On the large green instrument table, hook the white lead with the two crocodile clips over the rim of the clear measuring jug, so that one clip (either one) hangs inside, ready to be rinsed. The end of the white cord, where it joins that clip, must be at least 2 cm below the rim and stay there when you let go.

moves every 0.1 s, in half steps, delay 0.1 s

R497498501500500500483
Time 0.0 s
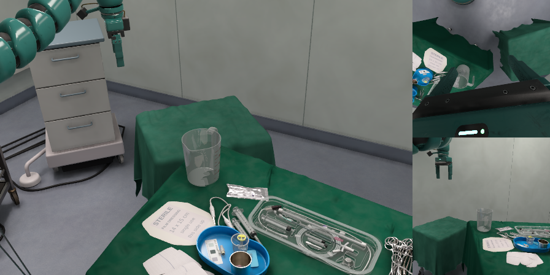C532 R429625571500600500473500596110e408567522

R509502492501492498500
R524508478501480498465
R546518460499466497500
R563524444499452496483
R575528435498442493500
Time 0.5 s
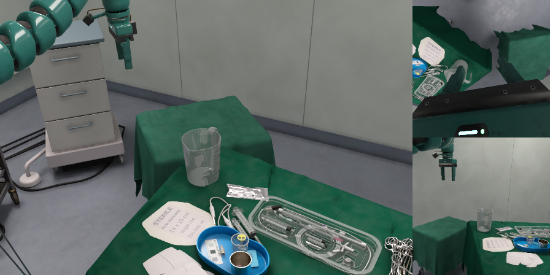C532 R438628564502600500452501587058e411569516

R580530433498440493483
R580530433498440493500
R580528433498440493483
R579526435496440492500
R579528435496440492492
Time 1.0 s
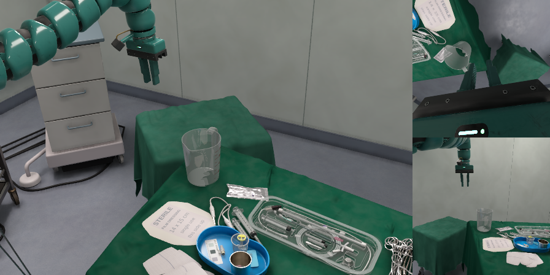C532 R460636546507600500413506549023e420572504

R578530432494440494500
R580528433494440492500
R577528436494440492500
R577530434494440494500
R579528435494440494500
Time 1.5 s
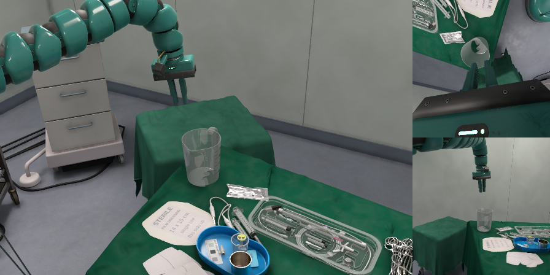C532 R482645527512599501401512496015e429575495

R579528437492440493500
R576526438492444491500
R570526442492448491500
R560524448492454493500
R543518463493464496500
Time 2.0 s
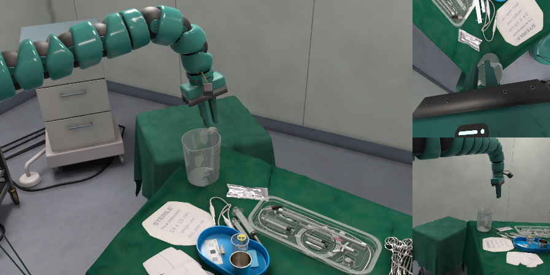C532 R502652511516599501415514449015e439582490

R528508477495476496500
R511502491
hold
R495498503499500497500
hold
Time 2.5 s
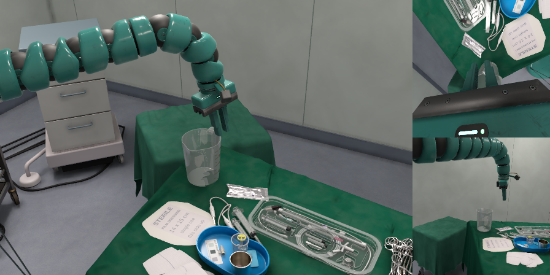C532 R506654508518598501421514440015e441584491

hold
hold
R496504501e501510503
R496516501e501522503
R496530501e501536503
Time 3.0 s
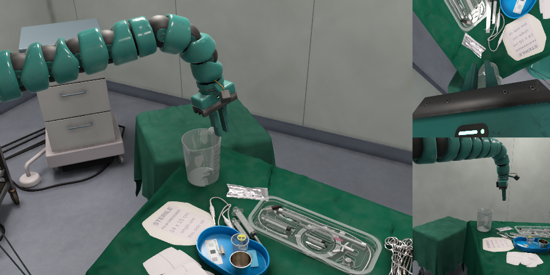C532 R506656508518598500421515440015e441586491

R495540503e501544504
R495548503e501552504
R496556501e501558503
R496554501e501556503
R496548501e500552500
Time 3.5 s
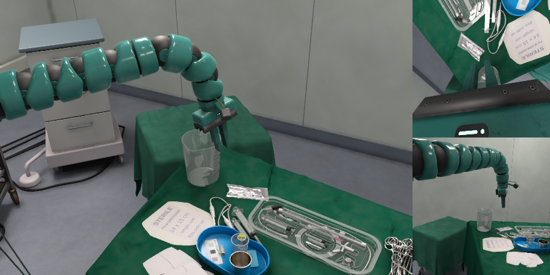C532 R506669508518598500421514440015e441599491

R496542501e500548500
R496546501e501552503
R496544501e501552503
R496536501e501542504
R496536501e501540503
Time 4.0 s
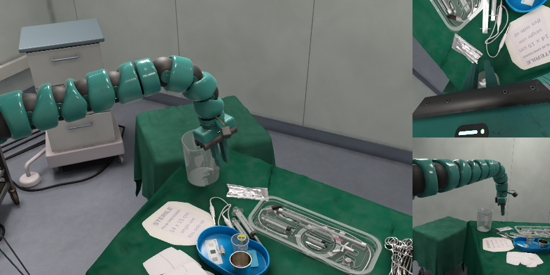C532 R506681508518598500421515440015e441611491

R495532503e501534504
R496534501e500538500
R496540501e500546500
R496546499e501552503
R497544501e501552503
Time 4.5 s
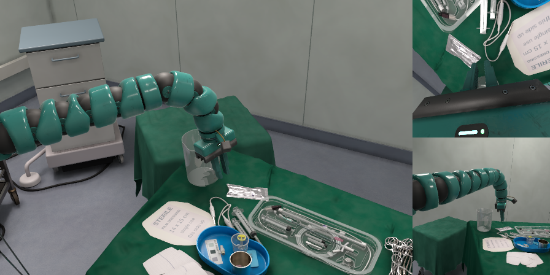C532 R506692508518598500421515440015e441622491

R497536503e499546502
R496526501e500536500
R496514499
R496504501
hold
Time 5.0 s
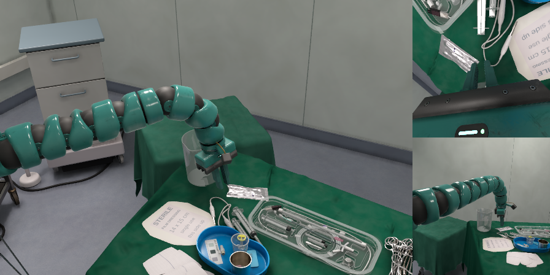C532 R506698508518598500421515440015e441629491

hold
hold
R496514499
R499532497500502500500
R499546496
R499550497
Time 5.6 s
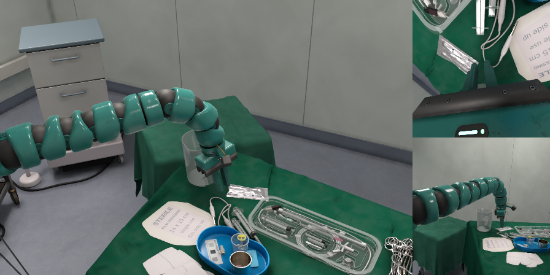C532 R506703508518598500421515441015e441633491

R499542497
R497530501
R496518501
R494512500e497522501
R494506498500502500500e499518502
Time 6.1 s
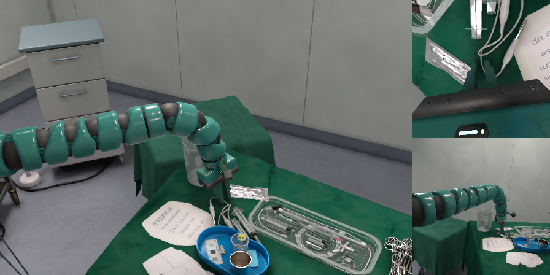C532 R506712507518598500421515441015e441640492

Re501510504
hold
R495502503500500500495
hold
hold
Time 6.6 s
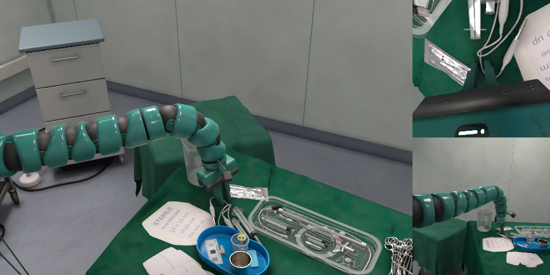C532 R506712507518598500420515441015e441641493

R496502501500500500497
hold
R496500501500500500497
hold
hold
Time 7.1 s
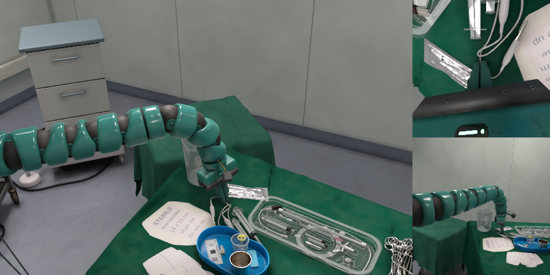C532 R506713507518598501420515441001e442640493

R496498501
R496482501
R496460501501500498505
R494428500
R496410501500500500500
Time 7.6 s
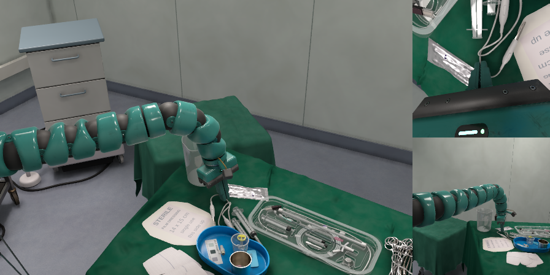C532 R506707507518598501420515441002e440640491

R499394502
R495390503500500500500e501414504
R492394504503500497500
R492402506504498495500
R492398512506498494500
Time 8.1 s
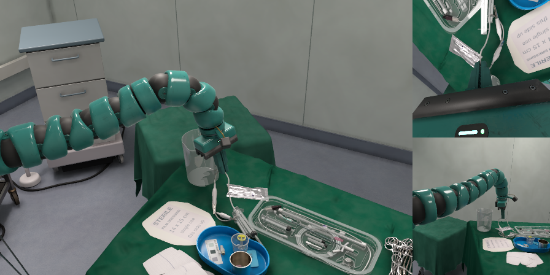C532 R506681508520598502421517442002e440624491

R489398515506500494500
R491398516509500492500
R491400516509500492500
R488400517509500492500
R487404523507498490500
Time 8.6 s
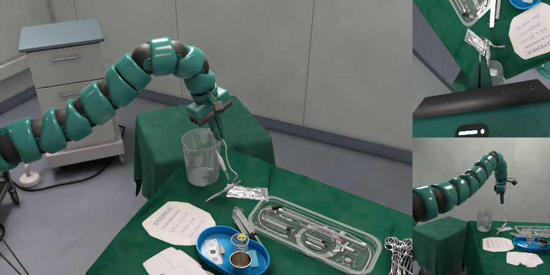C532 R504655511527596509423527443002e437609490

R480424538507498492500
R471444552504500495500
R461468570503500499500e483486534
R457486579e482492536
R463496570e484498533
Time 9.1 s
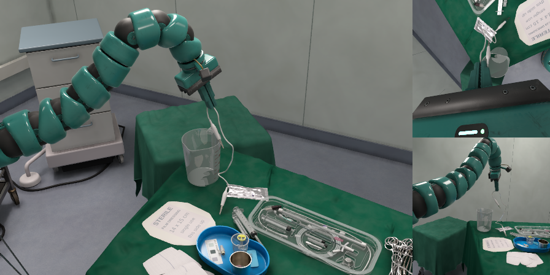C532 R497640524531594513424533444002e432604497

R471498552e487494521
R483498528e493496508
Re499500504
hold
hold
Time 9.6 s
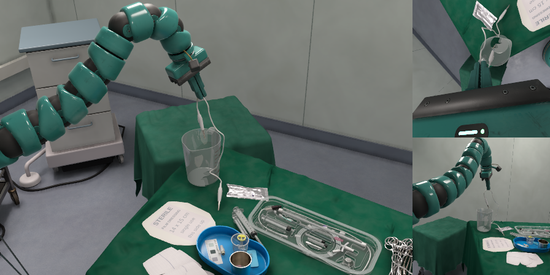C532 R492640533531594514424533443002e430604500

hold
hold
R497496503
R494496505
hold
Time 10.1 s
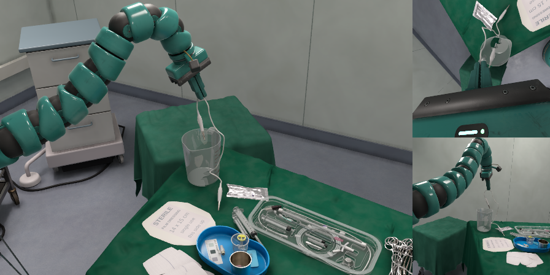C532 R493639533531594514424533444002e430603500

hold
hold
R497496501
hold
hold
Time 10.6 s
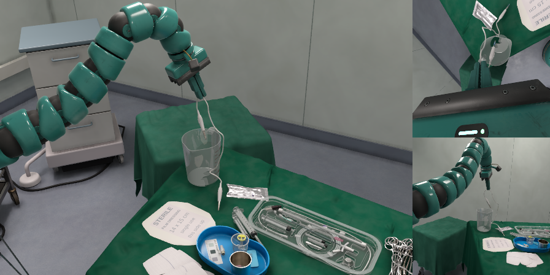C532 R492639533531594513424533444002e430603500

hold
hold
hold
hold
hold
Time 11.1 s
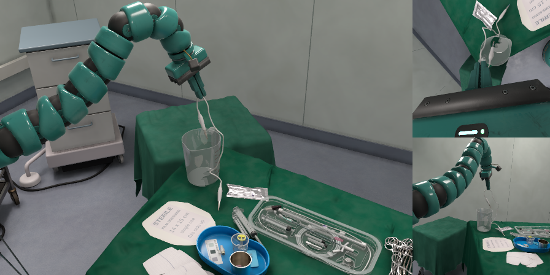C532 R492639533531594513424533443002e430603500

hold
hold
hold
hold
hold
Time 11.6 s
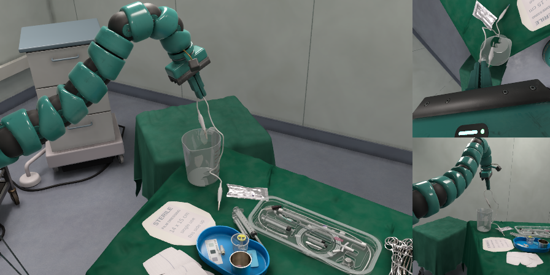C532 R492639533531594513424533444002e430603500

hold
hold
hold
hold
hold
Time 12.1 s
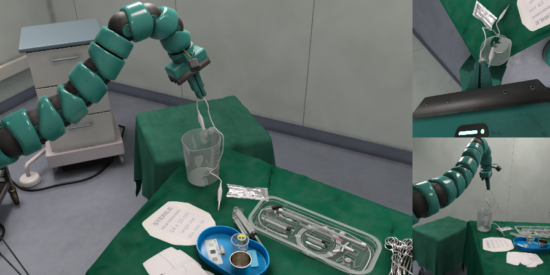C532 R492639533531594513424533444002e430603500

R497518501499500502500
R499540502496500505500
R500564500495500509500
R500580500495500511500
R502590494494500513500
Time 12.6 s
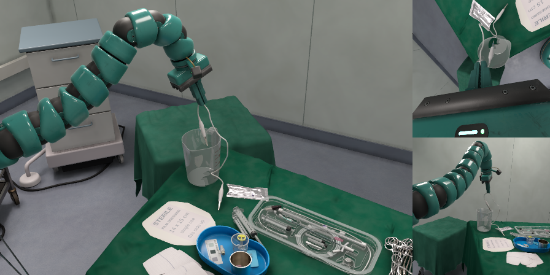C532 R493649533527596511423528443002e432610501

R504590487494500513500
R508586480494500513500
R510582476494500513500e518508502
R508556482495500509500e512506508
R503532490e509506511
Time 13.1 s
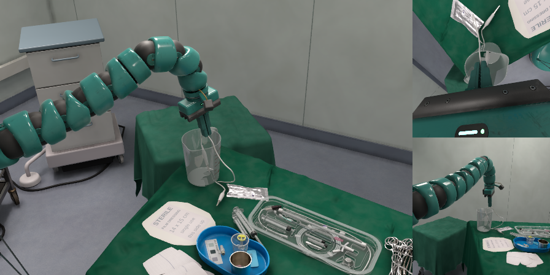C532 R495672529514599506420515441002e436614502

R499514496499500502500e505500510
R498502499500500500500e501496503
hold
hold
R495498503
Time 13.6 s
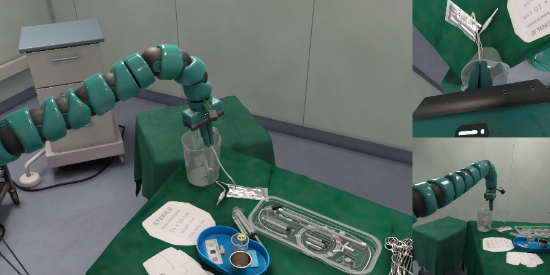C532 R496675527513599505420514442002e437615502

hold
hold
hold
R496498501500500500514
hold
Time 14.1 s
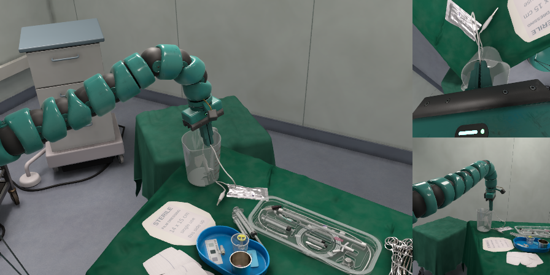C532 R496675528513599506420514441002e437615502

hold
hold
hold
hold
R496490501
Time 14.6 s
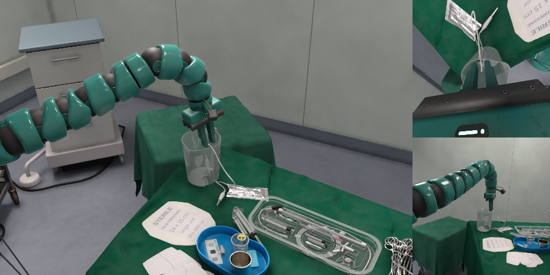C532 R496675528513599506420514441016e437615502

R494474500501500498500
R492448500502500494534
R489420496502500492500
R487408496502500492500
R486418498502500494500
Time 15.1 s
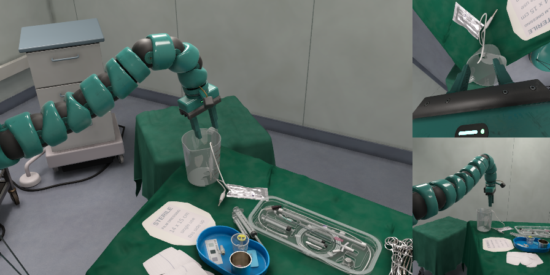C532 R494660527518598507421519442050e435611500

R492442500
R494474500
hold
hold
R497496501
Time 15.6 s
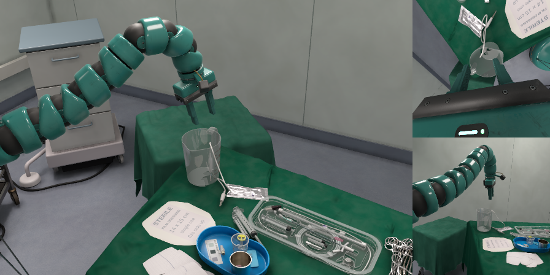C532 R493653527519598508421520442050e434606499

hold
hold
hold
hold
hold
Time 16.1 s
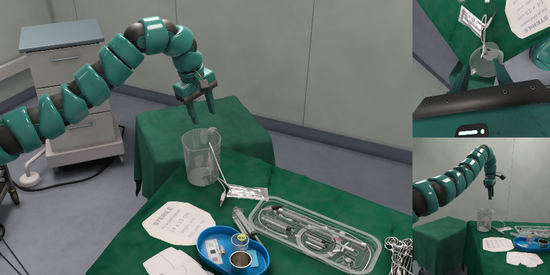C532 R494653527519598508421520442050e434606499

hold
hold
hold
hold
hold
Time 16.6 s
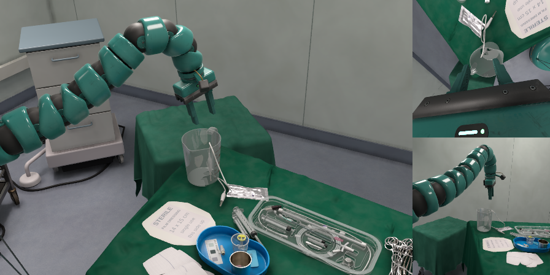C532 R494653527519598508421520442050e434606499

hold
hold
hold
hold
hold
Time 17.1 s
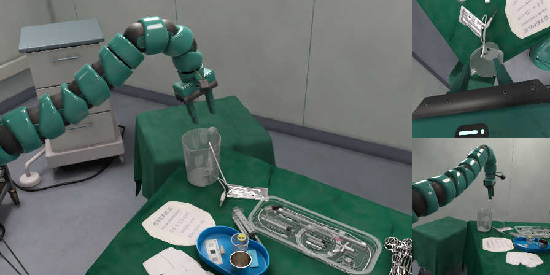C532 R494653527519598508421520442050e434606499

done
